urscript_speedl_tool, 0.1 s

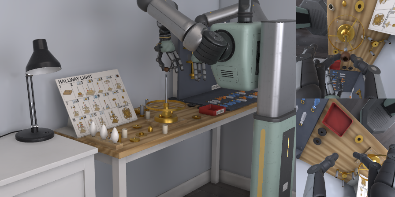R 275 417 2320, 0 100 1, 3 1 -100, 37, tips 0 -28 145, 23 103 129, 0 27 146, -23 102 129. L 94 335 2148, 6 100 8, -79 0 61, 21, tips 0 20 145, 23 -78 145, 0 -19 146, -23 -79 145. Base. Camera 630, 0 23 97, 100 0 0

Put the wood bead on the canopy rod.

speedl(in_tool([0.000, 0.000, 0.000, 0.00, 0.00, 0.00]), a=5) # right
rq_move(180) # right
set_thumb([0.000, 0.000, 0.000]) # right
set_index([0.000, 0.000, 0.000]) # right
set_middle([0.000, 0.000, 0.000]) # right
set_ring([0.000, 0.000, 0.000]) # right
speedl(in_tool([0.014, -0.001, 0.052, 0.00, 0.00, 0.00]), a=5) # left
rq_move(243) # left
set_thumb([0.000, 0.000, 0.000]) # left
set_index([0.000, 0.000, 0.000]) # left
set_middle([0.000, 0.000, 0.000]) # left
set_ring([0.000, 0.000, 0.000]) # left
set_base([0.000, 0.000, 0.00])
